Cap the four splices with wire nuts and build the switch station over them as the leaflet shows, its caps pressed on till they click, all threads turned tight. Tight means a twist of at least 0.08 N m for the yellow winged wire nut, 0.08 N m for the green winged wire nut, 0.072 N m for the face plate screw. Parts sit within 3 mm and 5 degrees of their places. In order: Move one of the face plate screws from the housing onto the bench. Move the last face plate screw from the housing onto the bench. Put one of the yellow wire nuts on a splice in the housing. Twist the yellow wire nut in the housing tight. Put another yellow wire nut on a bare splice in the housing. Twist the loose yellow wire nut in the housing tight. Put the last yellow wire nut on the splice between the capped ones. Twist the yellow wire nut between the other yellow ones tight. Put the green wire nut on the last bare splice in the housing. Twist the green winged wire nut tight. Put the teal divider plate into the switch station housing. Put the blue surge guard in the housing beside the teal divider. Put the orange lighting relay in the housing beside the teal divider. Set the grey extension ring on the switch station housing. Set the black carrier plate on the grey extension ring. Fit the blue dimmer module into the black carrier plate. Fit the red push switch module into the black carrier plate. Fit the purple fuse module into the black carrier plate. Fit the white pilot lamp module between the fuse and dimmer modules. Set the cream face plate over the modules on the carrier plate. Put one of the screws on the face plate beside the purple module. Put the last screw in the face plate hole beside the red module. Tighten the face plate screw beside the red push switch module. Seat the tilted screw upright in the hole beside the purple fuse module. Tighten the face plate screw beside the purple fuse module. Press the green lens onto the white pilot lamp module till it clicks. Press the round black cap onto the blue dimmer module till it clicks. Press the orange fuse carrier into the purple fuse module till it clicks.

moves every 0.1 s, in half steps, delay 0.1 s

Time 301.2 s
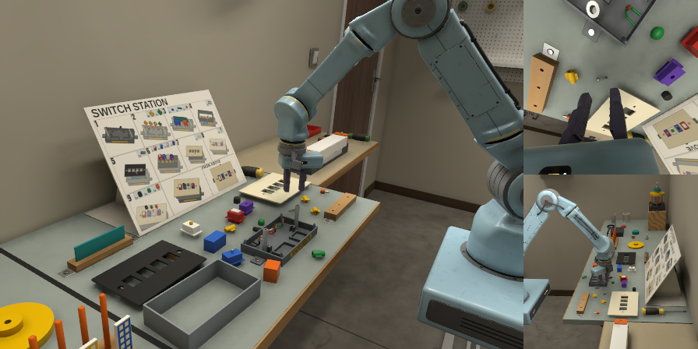C520 R521593474500600500400500490028e573487441

R491486473500582500500
R489490471500582500500
R489492473500582500500e487510446
R491496473500580500500
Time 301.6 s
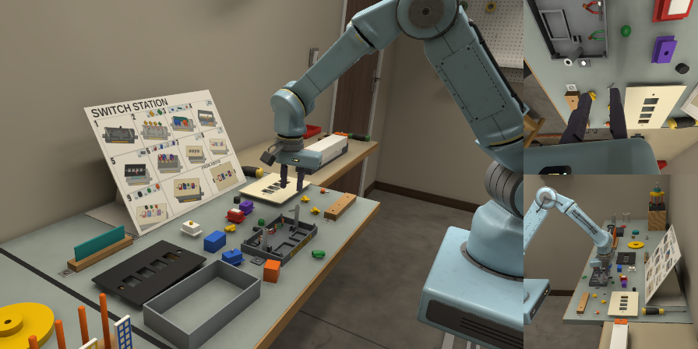C520 R519590468500600500413500550028e571488430

R491500473500580500500
R491502473500580500500
R489504473500580500500
R489506473500582500500
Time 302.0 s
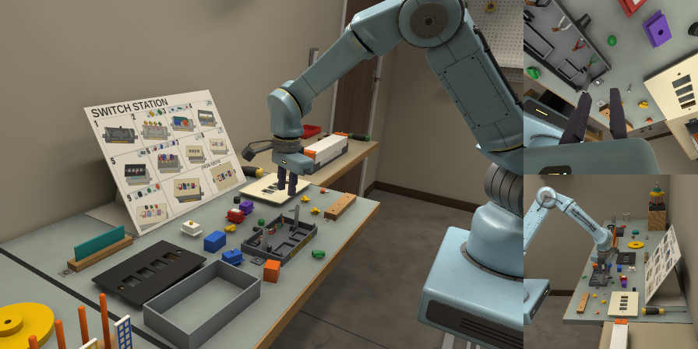C520 R517590462500600500458500591028e568491419

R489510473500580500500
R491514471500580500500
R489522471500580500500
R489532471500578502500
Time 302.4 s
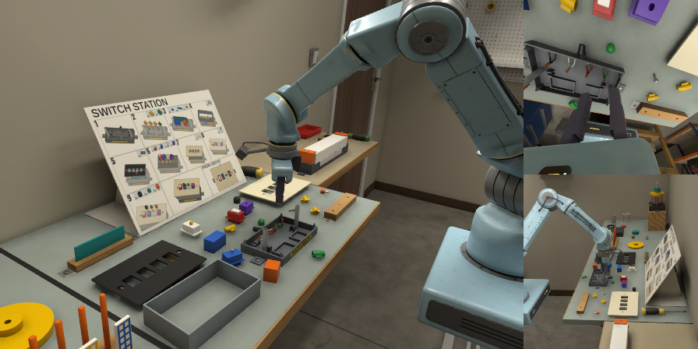C520 R515592456500600500517500599028e564498408

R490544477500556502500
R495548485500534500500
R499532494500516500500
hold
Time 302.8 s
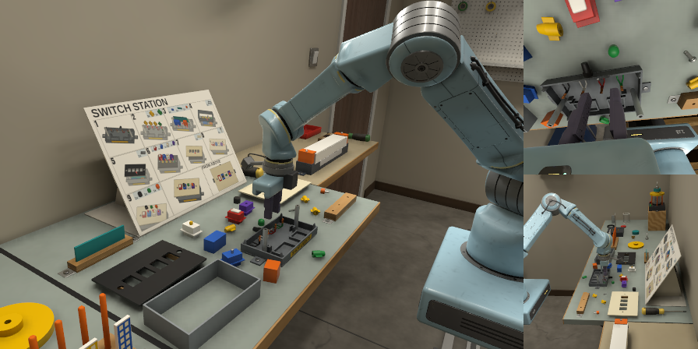C520 R513602451500600500552500586028e560505403

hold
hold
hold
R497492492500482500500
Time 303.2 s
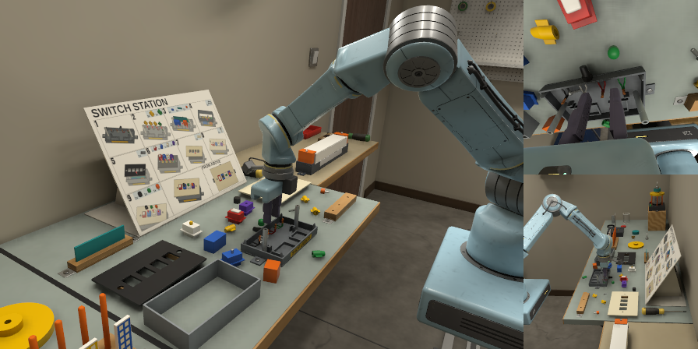C520 R513602451500600500552500585028e560505403

R491484485500460500484
R490486479502440502500
R488490479502426502500
R486494475502418502500
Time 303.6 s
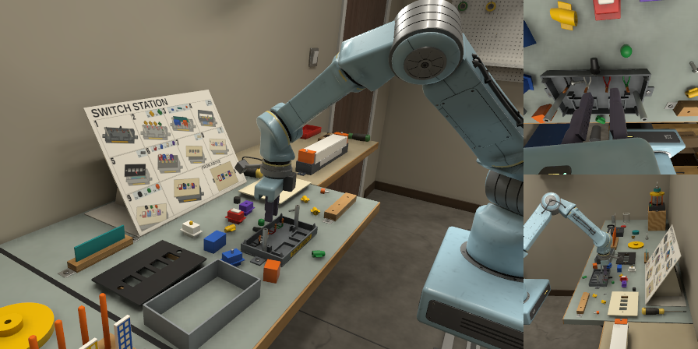C520 R511599448499600500521500598015e563500405

R486498477504418502500
R488500475504418500500
R488502477504418500500
R486502477504416500500
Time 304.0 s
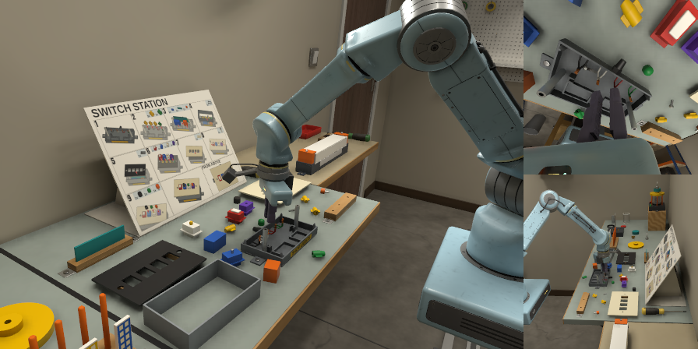C520 R509599442497600502460497592012e565497409

R488506477504420500500
R488512477502434500500
R492514483502452500500
R495510489502476500500
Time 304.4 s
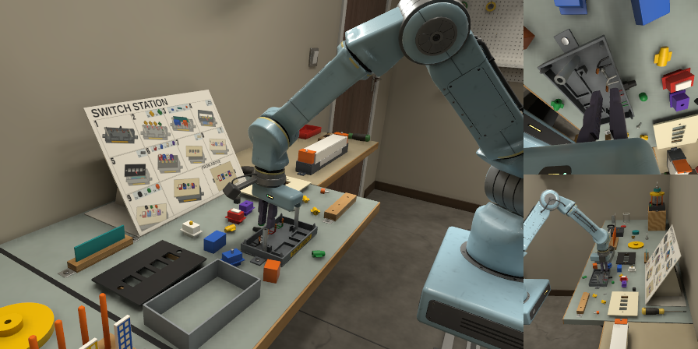C520 R506601437496600502419495558012e565496412

R498504496500492500500
hold
hold
hold
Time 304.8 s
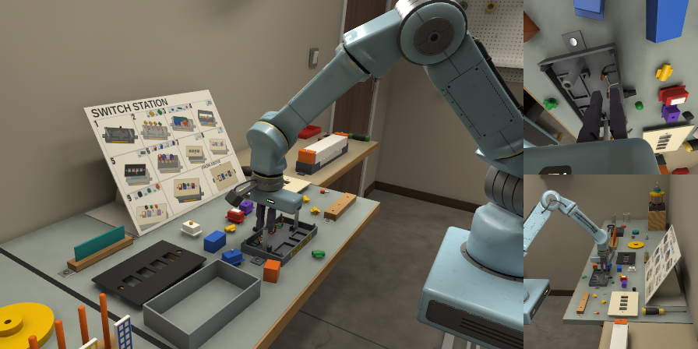C520 R506602436495600502414495551012e565496413

R500506500
R500514500
R500518500
R500516500
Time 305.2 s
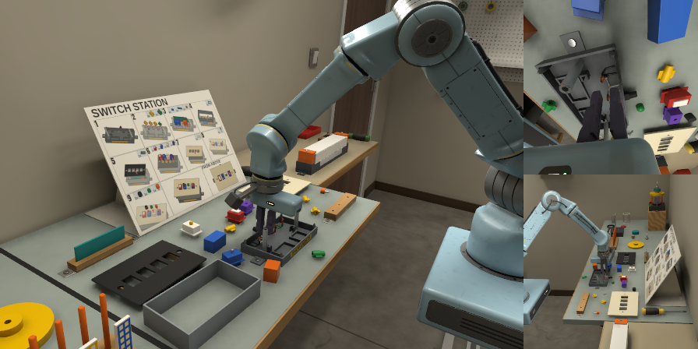C520 R506604436495600502415495552012e564497413

hold
hold
R500500500
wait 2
R500508500
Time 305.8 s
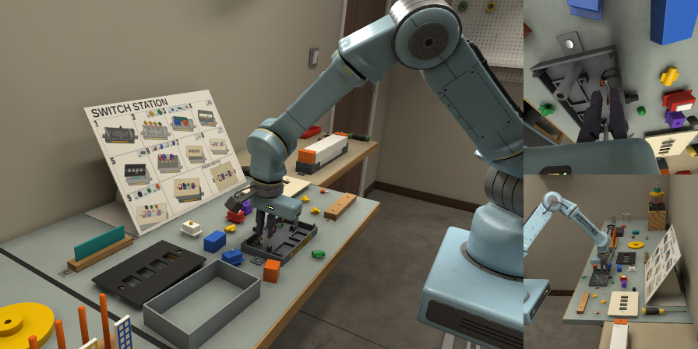C520 R506605436495600502415495552012e563498413

R498518500
R498522502502502498500
R500520502
R500512500500500500500
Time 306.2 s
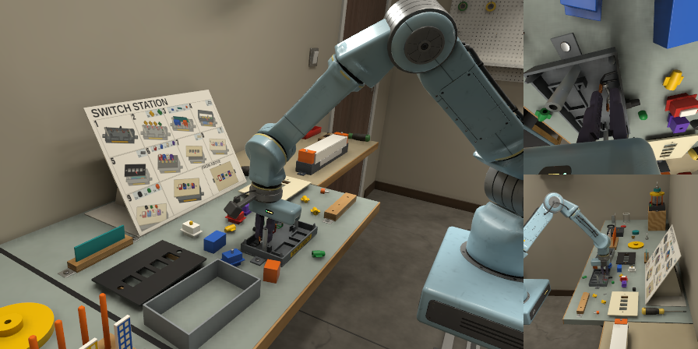C520 R505609437496600503415495552012e561501412

hold
hold
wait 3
R502500498500500502488
hold
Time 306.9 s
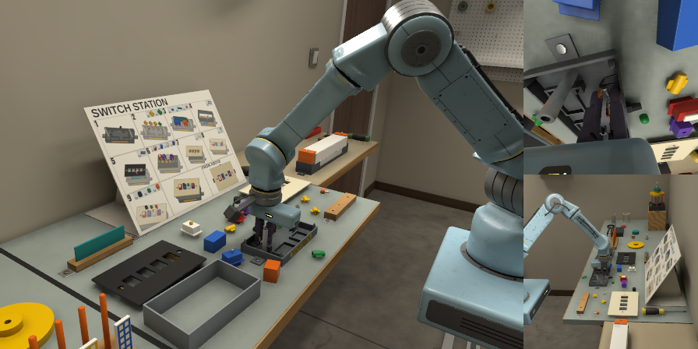C520 R505610437496600503415495552012e561500413

hold
hold
hold
hold
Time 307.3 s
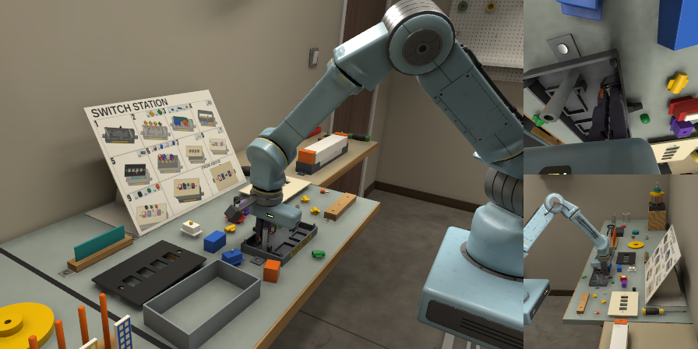C520 R506610436495600502415494552003e561500413

R500500500
R500496500
R500490500
R500482500
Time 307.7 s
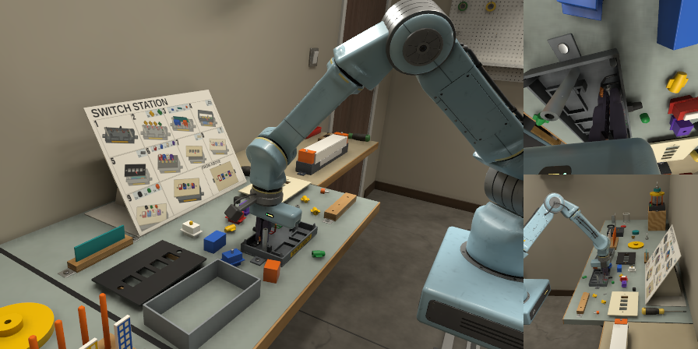C520 R506609436495600502415495552002e562500413

R500480500
R500480498
R500482498
R500480500
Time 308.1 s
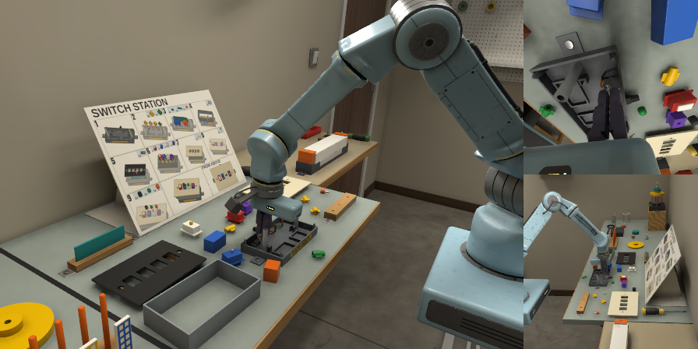C520 R506604436495600502415494552002e564497412

R502478504
R512480519500494498500
R524484539500486498500
R538490560498476500500
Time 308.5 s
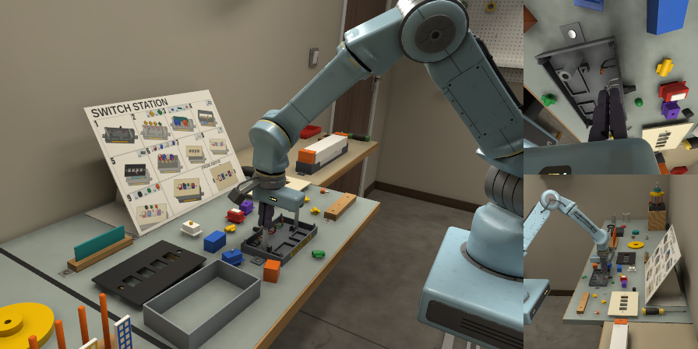C520 R508600440496600502412495548002e566494415

R549496575498466500500
R554500584500460500500
R554502584500458500500
R554504584500456498500
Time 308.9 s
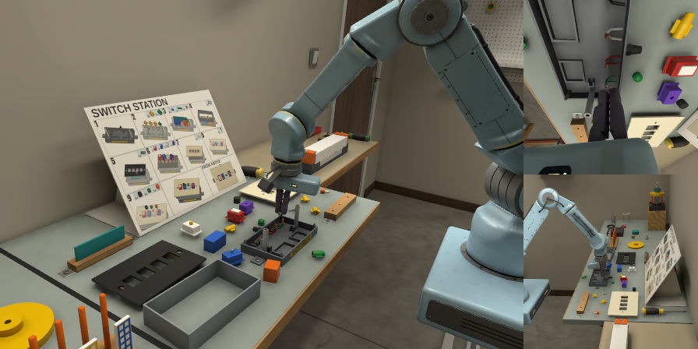C520 R519600458495600500402495521002e571489431

R554506584500456498500
R554508584500458500500
R554508582500458500500
R554510582500458500500
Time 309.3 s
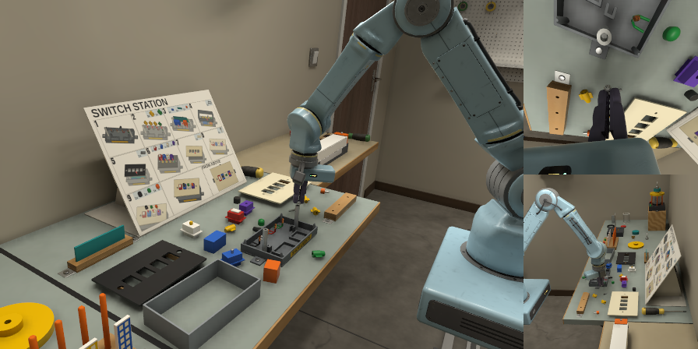C520 R531601476495600499401495489002e576487447

R552512584500458500500
R552514584500460500500
R550516579500462500500
R542518564500472502500
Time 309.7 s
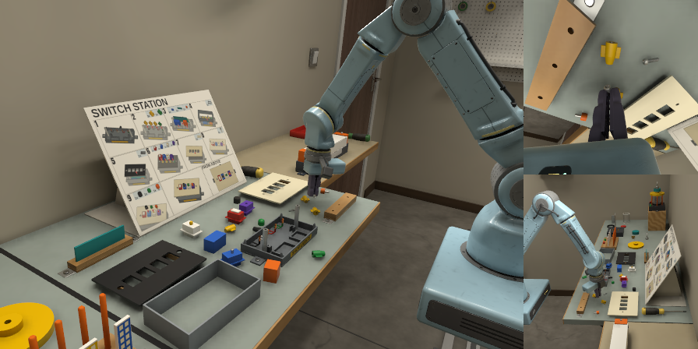C520 R542604494496600497409495460002e581487463

R530520547500482502500
R516514524
hold
hold
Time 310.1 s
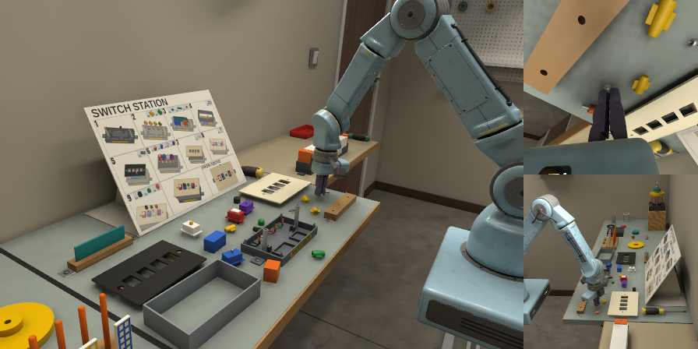C520 R546607500495600497412494453002e583489470

hold
hold
R500508500502498496500
R500514502505498494500
R500518502505500494500
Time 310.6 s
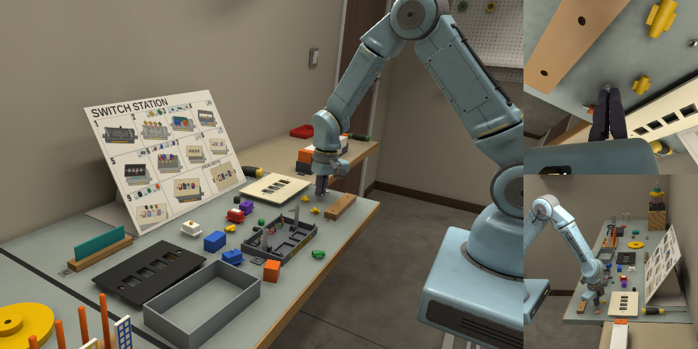C520 R546608500497600498412496452002e581490469

R502516502505502494510
R502512500504500496507
hold
R500502500500500500500
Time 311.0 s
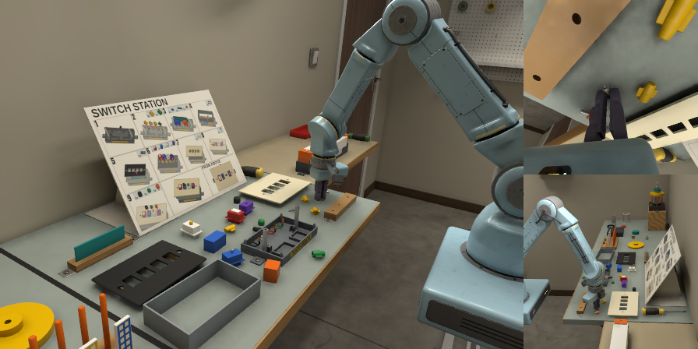C520 R546611501500600501412500452016e578492468

R500500500
R500490500
R498478500
R498468498
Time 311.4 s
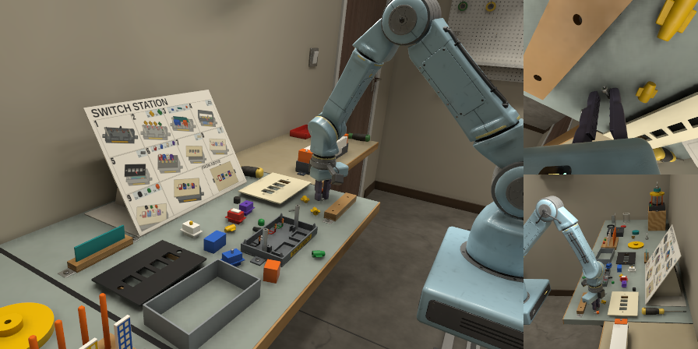C520 R546609501500600501412500452013e580490467

R496466496500498500500
R481470484502488496500
R465478468505476492518
R445486448509456487500
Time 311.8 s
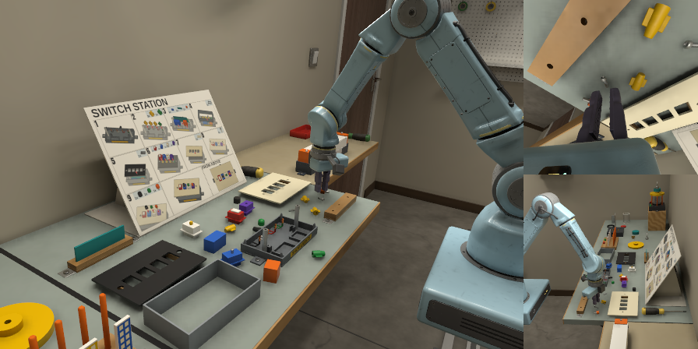C520 R544603498501600502415502447013e580488461

R432490437512438481500
R426494430513430475500
R426496432511428473500
R424498430507426471500
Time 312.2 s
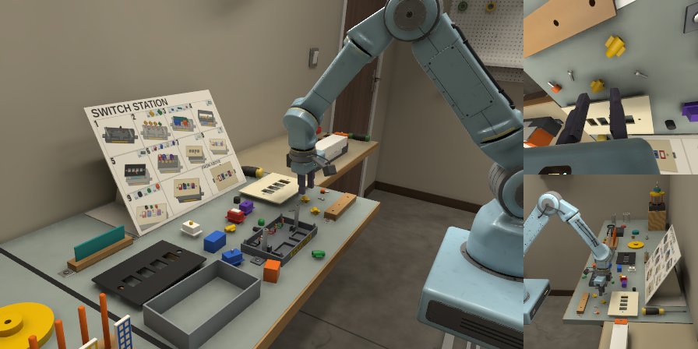C520 R529601485513598514450518416031e570492448

R426500432505426466500
R426500430504426464500
R426500430500430462500
R426502432498432460500
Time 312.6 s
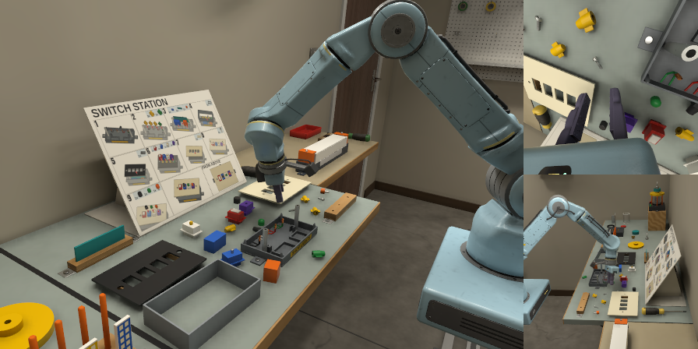C520 R513600469526592528508527404031e559501438

R424504430496434457500
R425506428494436455500
R428508433492442455500
R441514444491458465500
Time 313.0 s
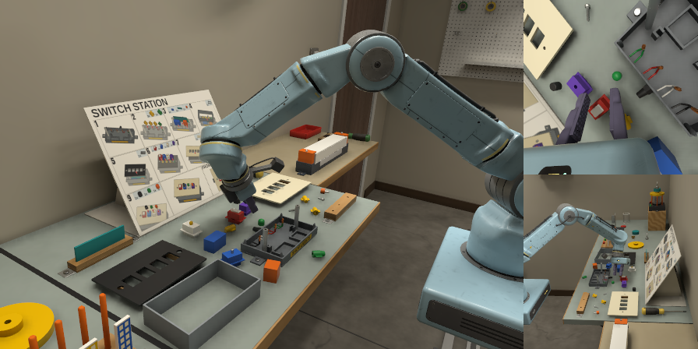C520 R497601454538583541559513420031e546519428

R456516457494472477500
R476510478497486490500
hold
hold
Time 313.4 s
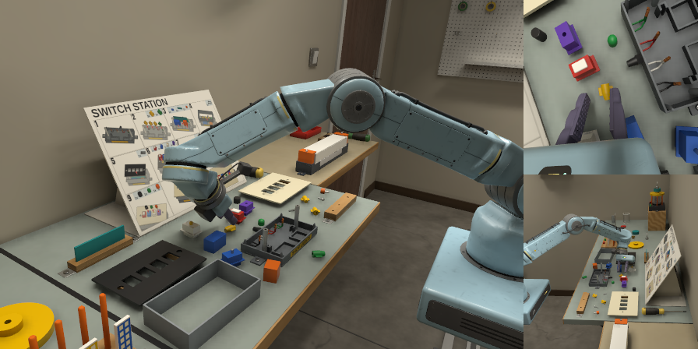C520 R489604446542579545573501432031e542529424

hold
hold
R504512502
R508524505498500498500
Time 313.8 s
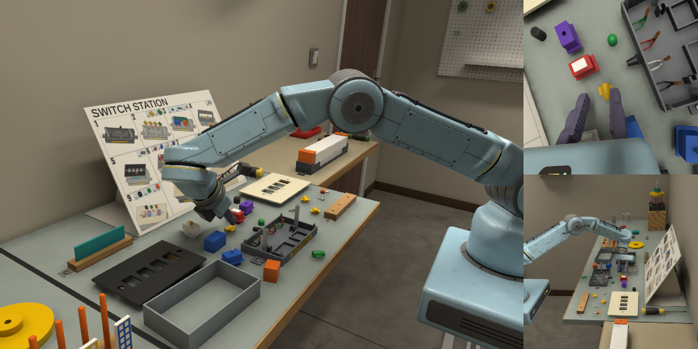C520 R489604447542579545573501432031e542529424

R512530505
R510528505498498500500
R504516504
R498506504500500500469
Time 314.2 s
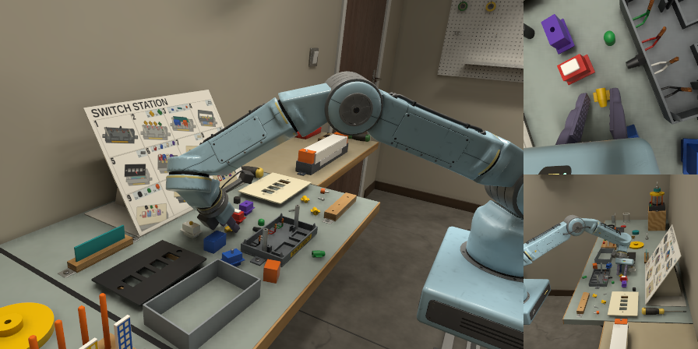C520 R491610447542579545574499432031e541530426

R498500502
hold
hold
hold
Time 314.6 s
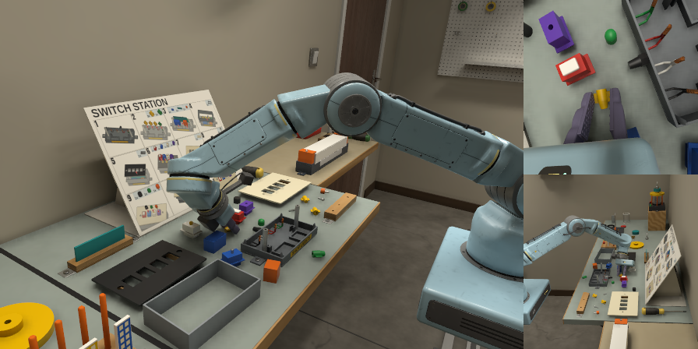C520 R491610448542579545573499432023e541530426

hold
R500498500
R500490500
R502480500498500500500
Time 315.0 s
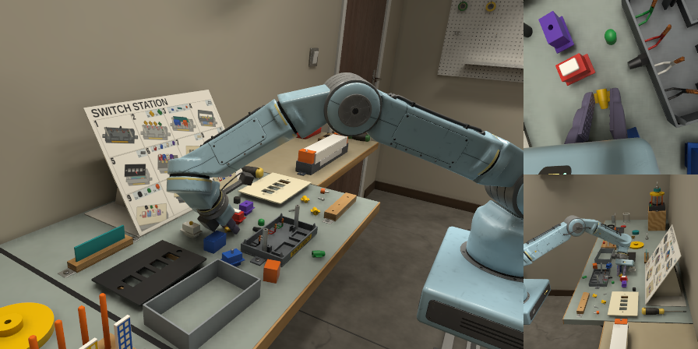C520 R491610448542579545573499432023e542530426

R508470501490496497500
R516462502477492492500
R526466501457486488500
R532474499441478486500
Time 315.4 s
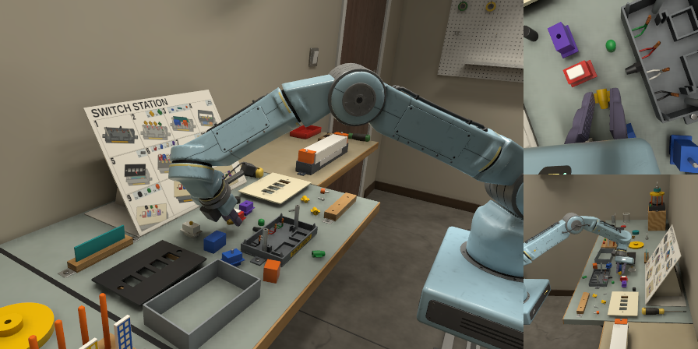C520 R493603448544582536576488436023e545522431

R534484499433474489500
R534488497428472493500
R534492497428472497500
R532492497427472503500
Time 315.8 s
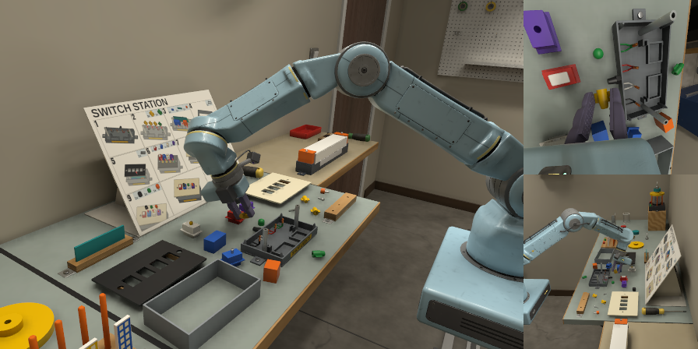C520 R501599448546589502584457467023e550515449

R532494497427472509500
R532496499430474513500
R532498497432476517500
R532500499431478523500
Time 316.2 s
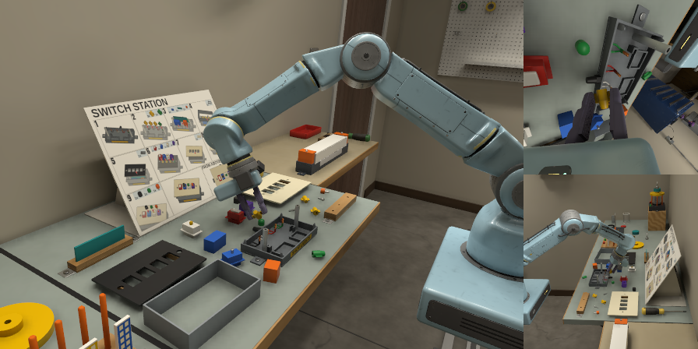C520 R508598447543583465590457509023e558514468

R532502499433480530500
R532504499437482532500
R528510501447486527500
R520514502464492521500
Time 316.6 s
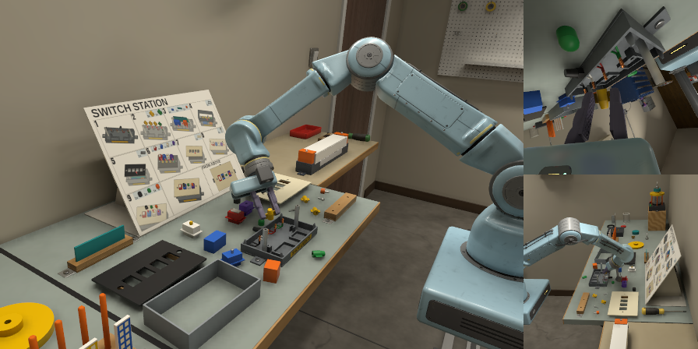C520 R515598447534568435592489537023e566519487

R510510501481496512500
R506504501
hold
hold
